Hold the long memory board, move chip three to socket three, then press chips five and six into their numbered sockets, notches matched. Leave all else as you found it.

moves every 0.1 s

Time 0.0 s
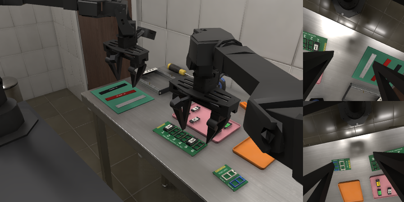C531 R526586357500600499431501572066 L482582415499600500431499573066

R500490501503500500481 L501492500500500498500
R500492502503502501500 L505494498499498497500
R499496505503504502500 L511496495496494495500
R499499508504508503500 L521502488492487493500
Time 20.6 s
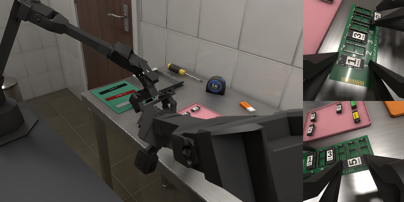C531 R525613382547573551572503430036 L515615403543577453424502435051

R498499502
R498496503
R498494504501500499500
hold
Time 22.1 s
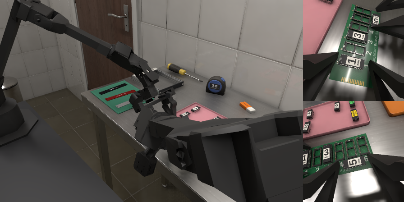C531 R525615382550572548571498430047 L515615403543577453424502435051

R510462508515528517500
R513475507516536521500
R512482506516540523500
R511488504516541523500
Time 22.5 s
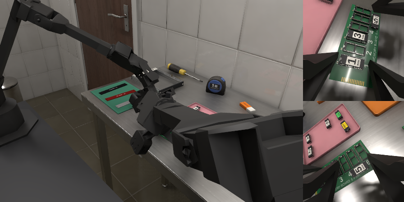C531 R528608383550576541540522411047 L515615403543577453424502435051

R509492503515542523500
R508492503514543522500
R506492503514543522500
R505493503514543522500
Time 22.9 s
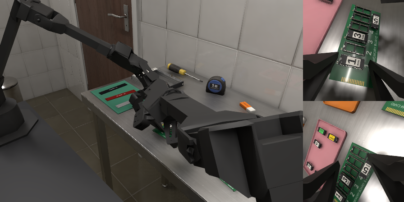C531 R530608383548582531495538408047 L515615403543577453424502435051

R504493503513544521500
R503493503512544521500
R501493502511545520500
R500493502511545520500
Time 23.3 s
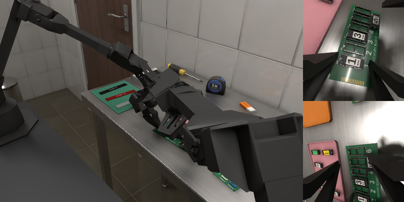C531 R531608383540590519439542432047 L515615403543577453424502435051

R499494502510546519500
R498494503509546519500
R497494503507546519500
R496493502506546518500
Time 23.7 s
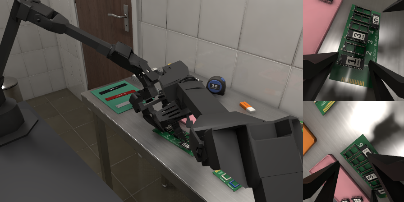C531 R530608383528595510408530476047 L515615403543577453424502435051

R495492502505546518500
R494492502504546517500
R493492502502545517500
R493492502501544517500
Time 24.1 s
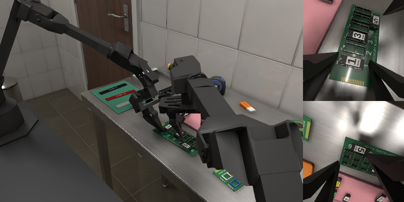C531 R528608383513599502405512527047 L515615403543577453424502435051

R494492502499540515500
R495492502499535513500
R496496502498527511500
R497499502497519509500
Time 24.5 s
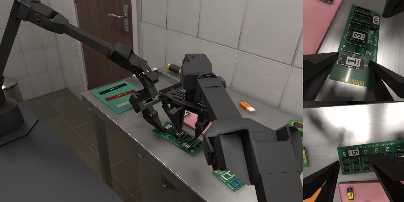C531 R526608382498600497423500563047 L515615403543577453424502435051

R498503503497511507500
R499505502498505505500
hold
R500498502
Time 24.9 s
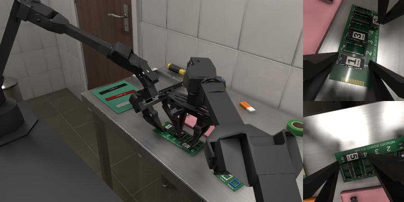C531 R526611382492599493429499570047 L515615403543577453424502435051

hold
hold
R501499503500501502500
R501502503
R501503503499501503500
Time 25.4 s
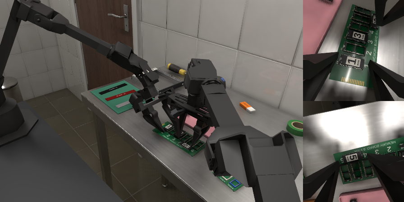C531 R526612383491599492429499570047 L515615403543577453424502435051

R500502503499501502500
R500500503499500502500
R500499502
hold
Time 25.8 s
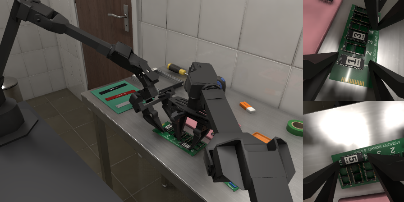C531 R526614383489599490429499570047 L515615403543577453424502435051

hold
hold
R500494502501500501500
R500495501500500501500
hold
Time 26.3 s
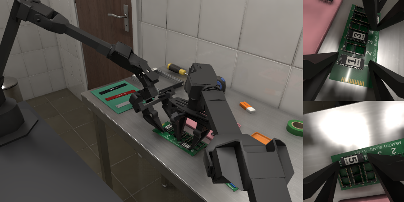C531 R526615383489599489429500570047 L515615403543577453424502435051

R501494501
hold
hold
R501493502502501501460
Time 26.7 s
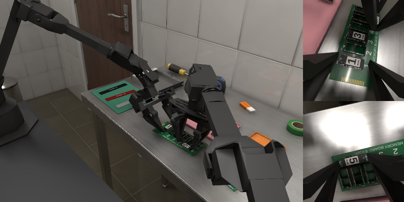C531 R526616382489599488429500570047 L515615403543577453424502435051

R500493502502501501460
R500492502502501501464
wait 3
R501480501503500500500
R501469500504501500500
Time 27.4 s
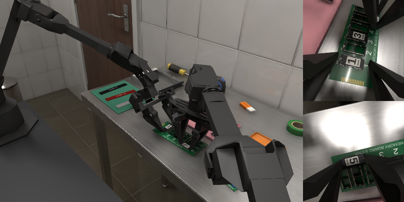C531 R526616382488599488429500571036 L515615403543577453424502435051

R501462502506508501500
R502456505507517501500
R503454510510528501500
R504456513510537502500
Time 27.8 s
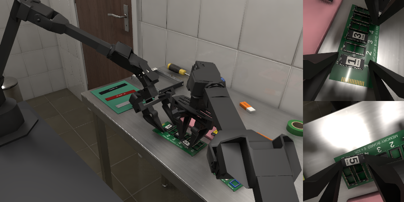C531 R526613382486599491445500583036 L515615403543577453424502435051

R505460513510542503500
R505463513509544503500
R506465512509545504500
R506465511509545505500
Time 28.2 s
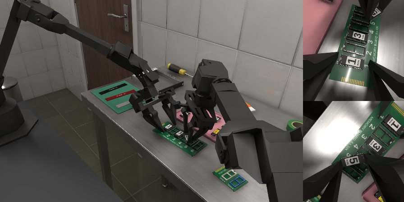C531 R528611385483599502491497600036 L515615403543577453424502435051

R506465510509546506500
R507465509508545507500
R507465508508543508500
R507467506507540508500
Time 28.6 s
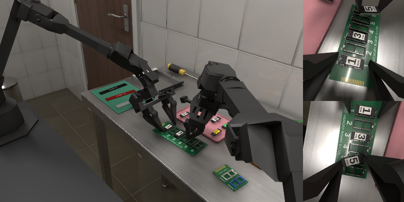C531 R529610387481597513540496591036 L515615403543577453424502435051

R507468505507534507500
R506471504506528506500
R504483503504521503500
R502494502502515501500
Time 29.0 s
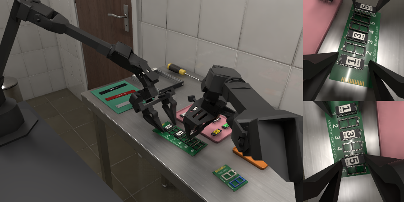C531 R531611387481596518565499576036 L515615403543577453424502435051

R501495502502509499500
R499493503502504498500
R498490503502501498500
hold
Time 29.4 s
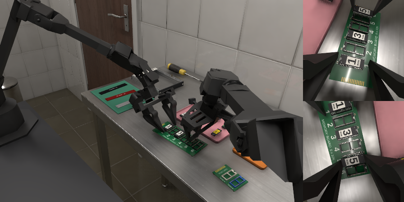C531 R531613387484597518570498571036 L515615403543577453424502435051

hold
R499489504
R499489504502500500500
R499491504501500499500
R499494503500500499500
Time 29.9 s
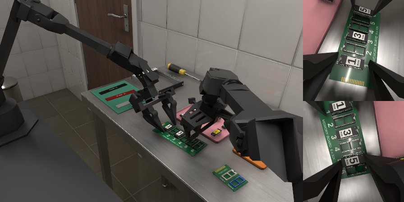C531 R531612387484597518570498571036 L515615403543577453424502435051

R498497503499500498500
R498498503
hold
hold
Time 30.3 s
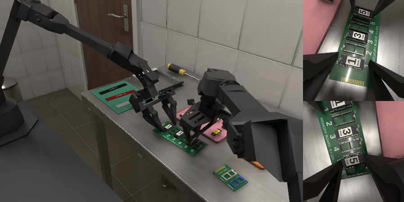C531 R531614387486598516570499571036 L515615403543577453424502435051

hold
hold
R498493504501500500500
R498494504501501499500
R498495503500501499500
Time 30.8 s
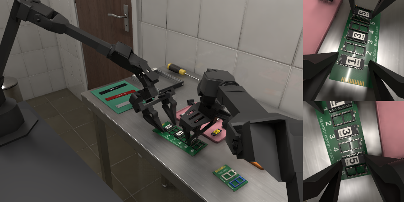C531 R531614387486598515570499571036 L515615403543577453424502435051

R498496503
hold
R499495503
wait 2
R499495503501499499500
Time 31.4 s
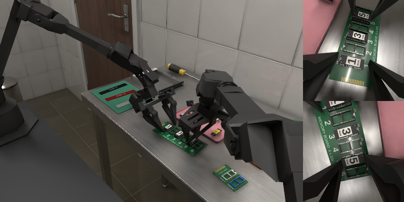C531 R531615387487598514571499571036 L515615403543577453424502435051

R499496502500499499500
hold
hold
R499489504502500500500
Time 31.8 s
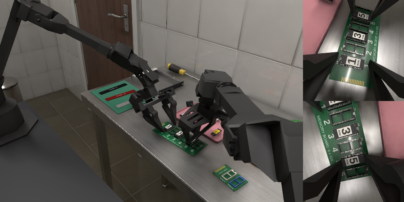C531 R531615387487598513570499571036 L515615403543577453424502435051

R500485505504500500511
R500484505
R500484505
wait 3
R499485504503501500500
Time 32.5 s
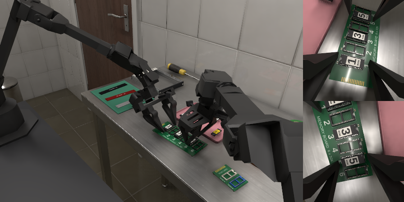C531 R531615387487598514570499571047 L515615403543577453424502435051

R499485504503501499500
R498486504
hold
hold
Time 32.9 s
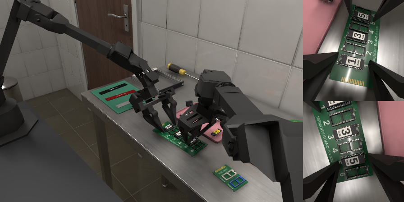C531 R531615387488598514571499570047 L515615403543577453424502435051

hold
R499485504503500499500
R499485504502499499500
R499485504
hold
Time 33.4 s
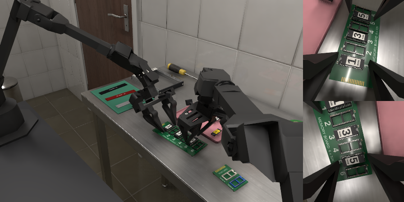C531 R531614387489598513571498571047 L515615403543577453424502435051

hold
hold
R499493503502500499500
R499495503501500499500
hold
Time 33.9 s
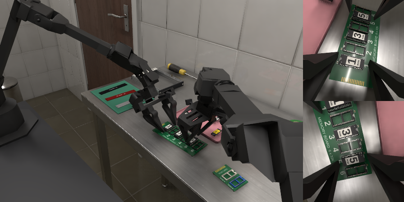C531 R531614387490599513571498571047 L515615403543577453424502435051

R499496503
R499494503
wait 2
R500493503501500501500
R500493503501500502500
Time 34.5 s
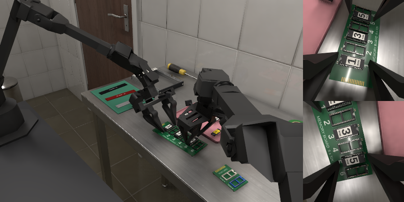C531 R531615387490599512571499571047 L515615403543577453424502435051

R501493503
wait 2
R501492503502500501500
hold
R500492503502500501460
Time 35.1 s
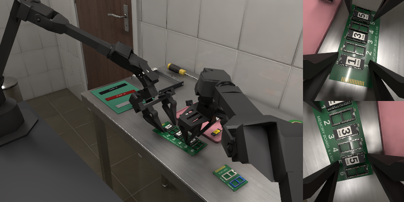C531 R531615387488599512571500571047 L515615403543577453424502435051

R501493503502500501460
R501493503502500501460
hold
R501493503502500500464
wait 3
R501504499499500500500
R501515495496500499500
R502526490493500499500
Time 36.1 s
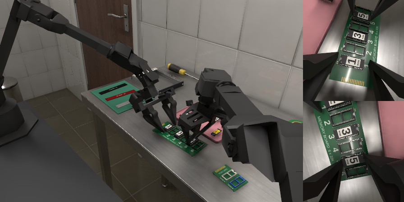C531 R531615387488599512571500571036 L515615403543577453424502435051

R502536486491500499500
R502537485
R502538485
hold
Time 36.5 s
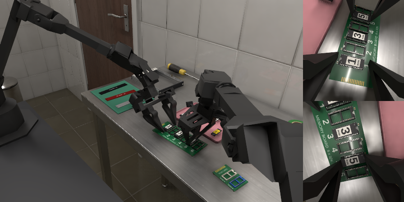C531 R531616387488598512571500570036 L515615404543577453424502435051

hold
R500517492495500499500
R499500499499500500500
R499483505504500500500
R499468510507500500500
R499465511508500500500
R499464511
L494515501
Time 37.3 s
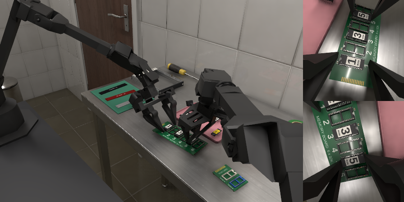C531 R531615387488599512571500571036 L515615404543577453425502434051

R498468510508501501500
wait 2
R498477507506501501500
R498484505504501501511
R498486504
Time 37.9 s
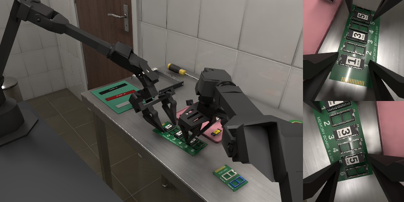C531 R531614387488598513571500571047 L515615404543577453425502434051

hold
R499486503503500500500
hold
hold
R499473505504500500500
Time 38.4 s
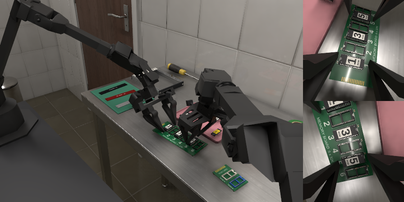C531 R531615387488598513571500570047 L515615404543577453425502434051

R500464507506500501500
R502462512507500505500
R505466520510501510500
R515469537519502517500
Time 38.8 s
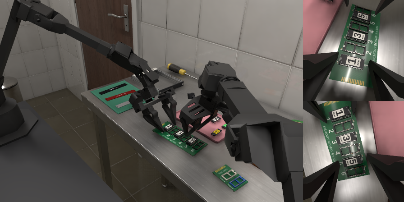C531 R531609390482597517571501571047 L515615404543577453425502434051

R526476552527505523500
R539483561532509525500
R550485560533512523500
R554487551529514518500
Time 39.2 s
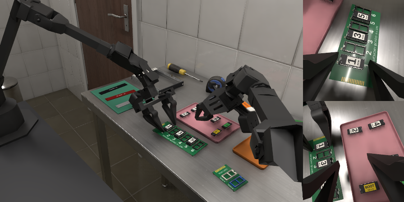C531 R540606405463583542575499566047 L515615404543577453425502434051

R551489541524514513500
R540495529516512507500
R527501519508508503500
R512505510502504500500
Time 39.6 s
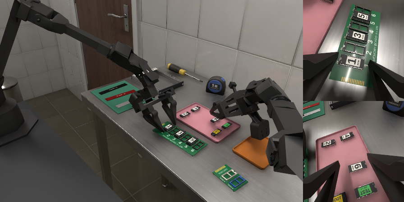C531 R554608415462569561583496556047 L515615404543577453425502434051

R502505505499501499500
R498501502
hold
hold
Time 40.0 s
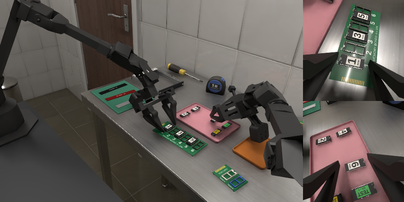C531 R554611415463571560583497555047 L515615404543577453425502434051

hold
R499494503500500499500
R499497503499500498500
R498499502498500498500
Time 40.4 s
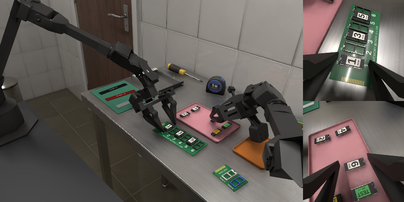C531 R554613415464573558583497555047 L515615404543577453425502434051

R498499502499500498500
R498497502499500498500
R499495503
hold
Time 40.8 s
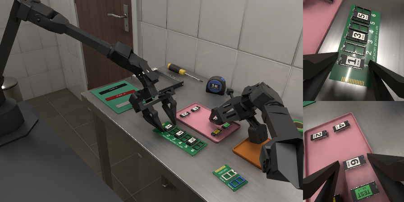C531 R554615414465575556583498555047 L515615404543577453425502434051

hold
hold
hold
R498490503502500500460
R498490503502500500460
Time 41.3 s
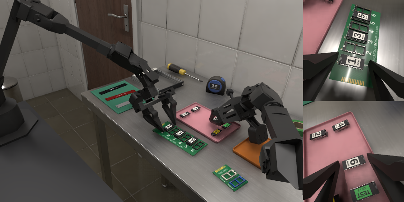C531 R554615414465575556583497555047 L515615404543577453425502434051

R498490503502500500463
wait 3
R499472503504500500500
R497456503506500499500
R491445498507498498500
R483436492509496497500
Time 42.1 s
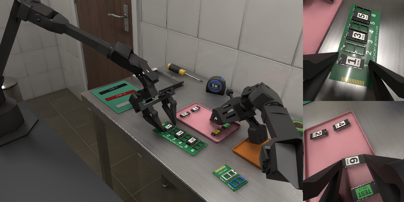C531 R553615414465575555583498555036 L515615404543577453425502434051

R474434482512493495500
R467441472513491493500
R464452459513491491500
R465461449512491490500
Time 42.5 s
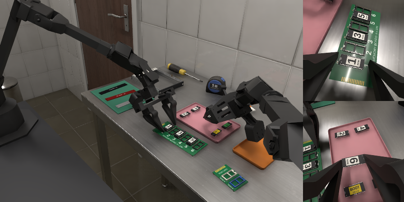C531 R545607405464574557577489562036 L515615404543577453425502434051

R470468443510492490500
R477473444508494491500
R485480454
R492487466505498498500
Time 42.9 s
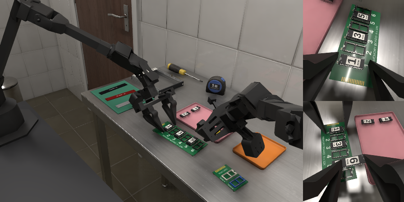C531 R537607390466575557571480568036 L515615404543577453424502434051

R495497481502499501500
R497503492500499504500
R499499499500500503500
R500498500
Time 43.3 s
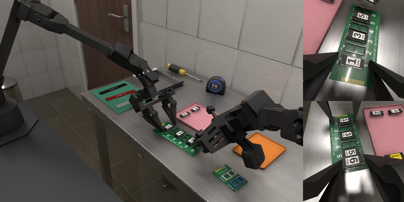C531 R535610383465575556570481569036 L515615404543577453424502434051

hold
R500498501500500501500
R500497501
hold
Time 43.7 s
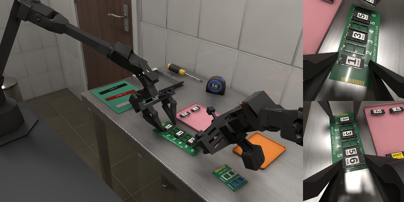C531 R535611382464575555570483570036 L515615404543577453424502434051

R501496502
R501498503500500502500
R502501504499499503500
R502501506499499504500
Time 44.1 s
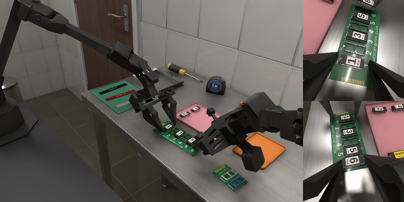C531 R535612382463576553570485570036 L515615404543577453424502434051

R502499506499499504500
R502497506500500503500
hold
hold
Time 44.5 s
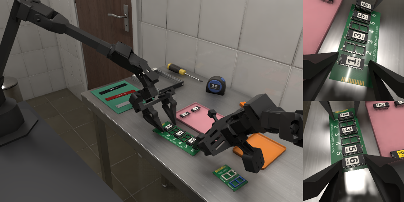C531 R535614383460576551569489571036 L515615404543577453424502434051

hold
hold
R501494505501500502500
R501495505500501502500
R502497504500501502500
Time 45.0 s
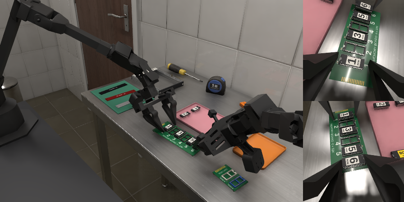C531 R535614383459576551570490571036 L515615404543577453424502434051

R502496504500501502500
hold
R501494504
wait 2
R501495504
